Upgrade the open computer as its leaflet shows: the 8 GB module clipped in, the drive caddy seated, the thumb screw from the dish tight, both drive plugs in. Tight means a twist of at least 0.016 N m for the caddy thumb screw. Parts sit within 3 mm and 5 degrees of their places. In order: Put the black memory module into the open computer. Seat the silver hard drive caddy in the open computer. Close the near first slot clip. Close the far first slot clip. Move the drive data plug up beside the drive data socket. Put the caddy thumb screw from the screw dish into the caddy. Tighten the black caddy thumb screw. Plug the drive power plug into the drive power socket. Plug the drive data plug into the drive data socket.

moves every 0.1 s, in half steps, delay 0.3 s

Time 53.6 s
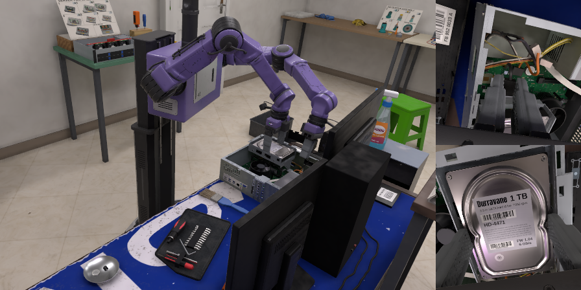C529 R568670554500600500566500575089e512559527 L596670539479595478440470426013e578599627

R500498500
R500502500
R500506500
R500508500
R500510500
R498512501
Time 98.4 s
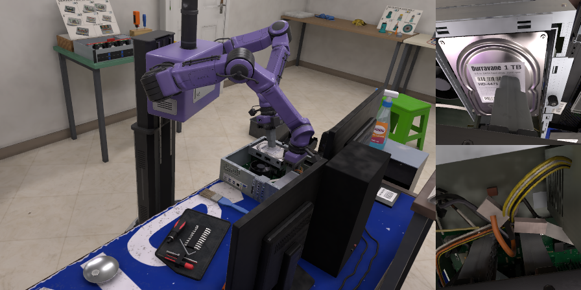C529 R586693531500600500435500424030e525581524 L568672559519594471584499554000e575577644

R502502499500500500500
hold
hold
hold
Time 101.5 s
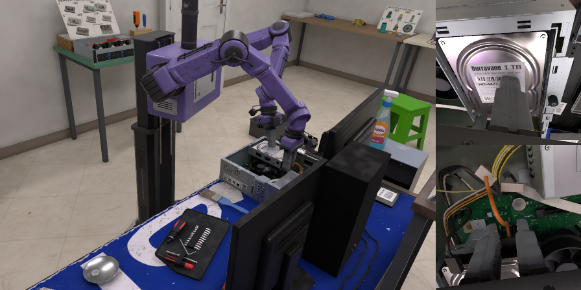C529 R581679533501600499434500425022e519568525 L568672559519594471584499554000e575577644

hold
R506502495
R503502498
R500502500
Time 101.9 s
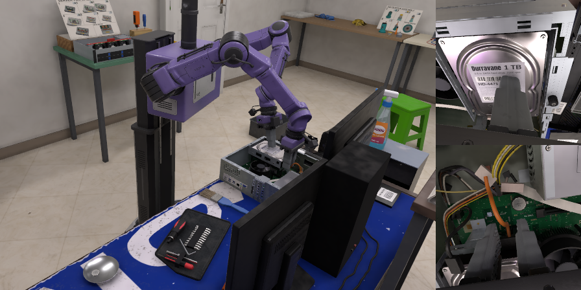C529 R581679533500600500434500425022e519569525 L568672559519594471584499554000e575577644

R495502504
R493502508
R493502508
R493502508
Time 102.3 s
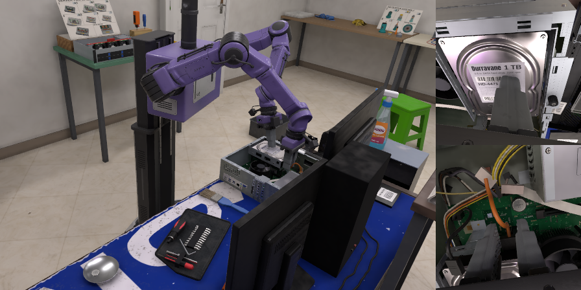C529 R581679533500600500434500425022e519569524 L568672559519594471584499554000e575577644

hold
hold
hold
R497502505
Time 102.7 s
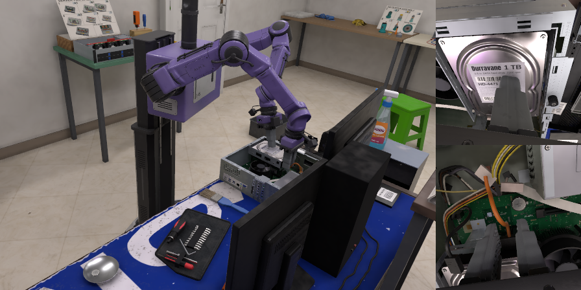C529 R581679533501600499434500425022e519568525 L568672559519594471584499554000e575577644

R500502500
R503504498
R506504495
hold
R506502495
R503502498
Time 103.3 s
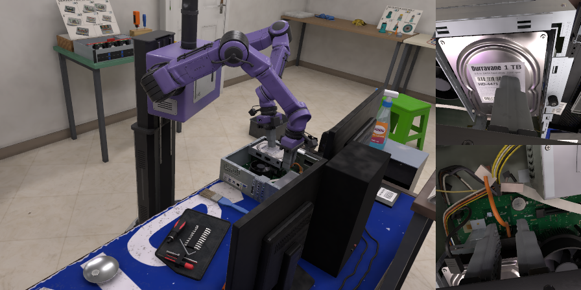C529 R581679533500600499434500424022e519568525 L568672559519594471584499554000e575577644

R500502500
R495502504
R493502508
R493502508
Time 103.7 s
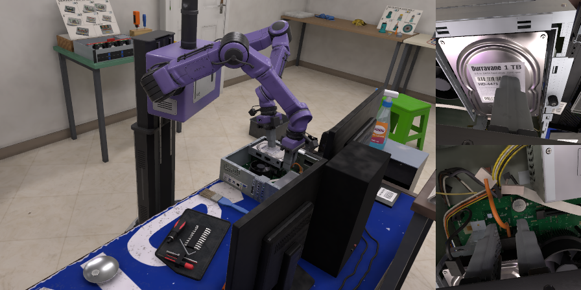C529 R581679532500600500434500425022e519569524 L568672559519594471584499554000e575577644

R494502505
R497502502
hold
hold
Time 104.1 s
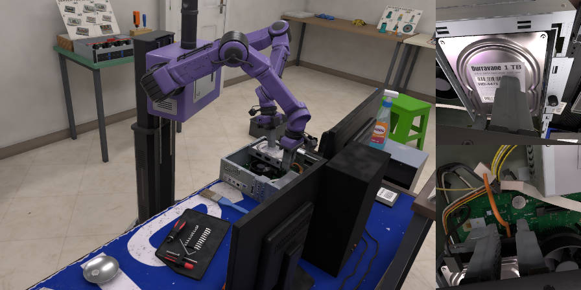C529 R580679533500600500434500425022e519568525 L568672559519594471584499554000e575577644

R495502504
hold
R492502506
R489502509
R486502511e497494510
R486502514
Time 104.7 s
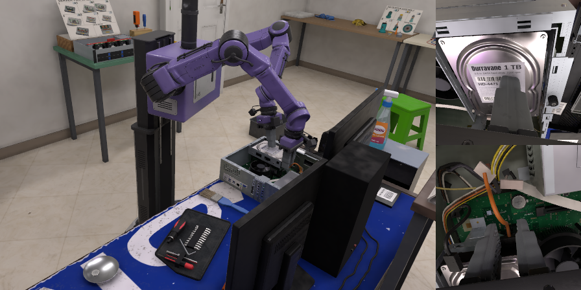C529 R580679533501600499434500425022e518568525 L568672559519594471584499554000e575577644

R484502515
R482502516
hold
hold
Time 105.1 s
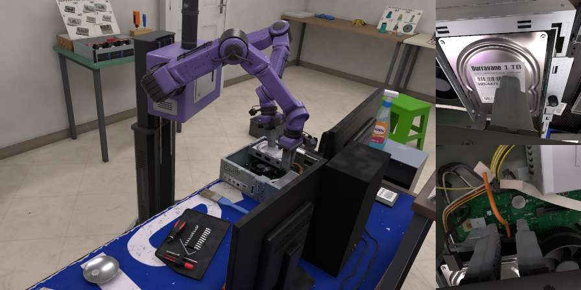C529 R580679533502600498434500425022e518567527 L568672559519594471584500554000e575577644

hold
hold
R487502510
R491502507
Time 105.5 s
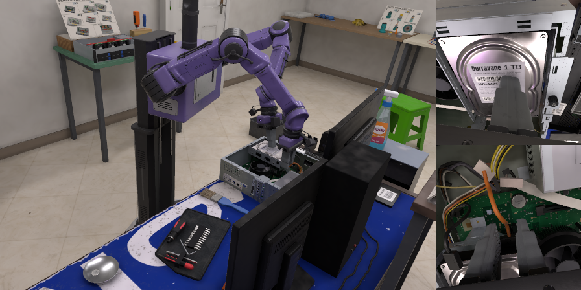C529 R580679534502600498434500425022e518566528 L568672559519594471584500554000e575577644

R497502502
R503502498
R506502495
R509502493
hold
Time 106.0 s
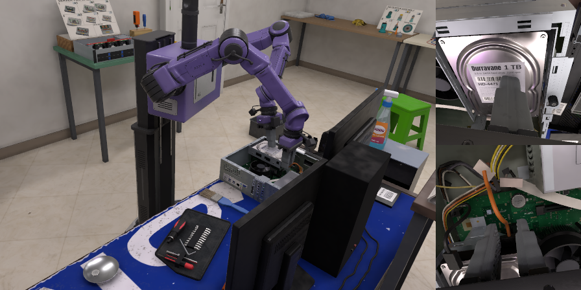C529 R580679534501600499434500425022e518567527 L568672559519594471584500554000e575577644

hold
hold
R506502495
R503500498
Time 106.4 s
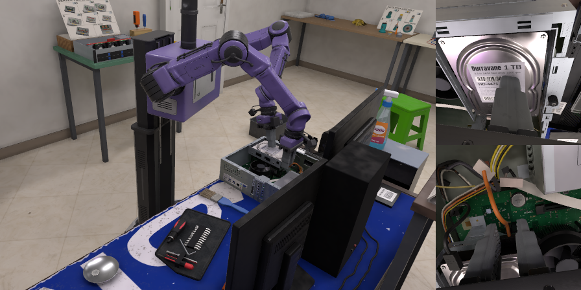C529 R580679534499600500434500425022e519568525 L568672559520594471584499554000e575578644

hold
R502502499499498498510
R503502498499498498506
R502502499
R503496498500500500500
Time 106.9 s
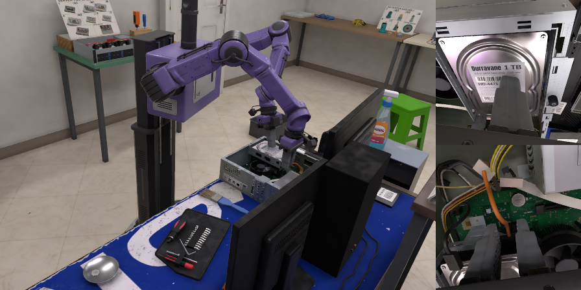C529 R580679534499600500434500425027e519568525 L568672559519594471584499554000e575577644

R503486498
R506470498500502500500
R512458499
R527454509501502502500
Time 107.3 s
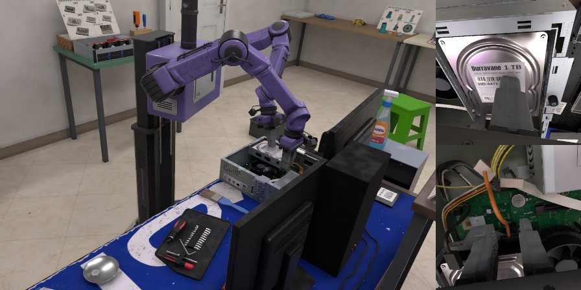C529 R580678534500600500435500424028e519568526 L568672559519594471584499554000e575577644

R546456523501502502500
R560464534
R564472539
R552482533e521532511
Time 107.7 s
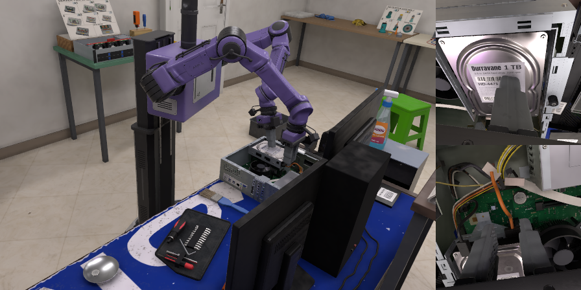C529 R582672534500600500434500425028e517565526 L568672559519594471584499554000e575577644

R540488525e516526500
hold
R514498504
hold
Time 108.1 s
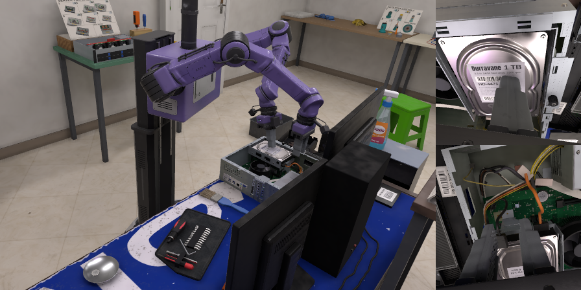C529 R591667540499600500434499425028e520569529 L568672559519594471584499554000e575577644

R504502499
hold
hold
hold
R502506499497498505493
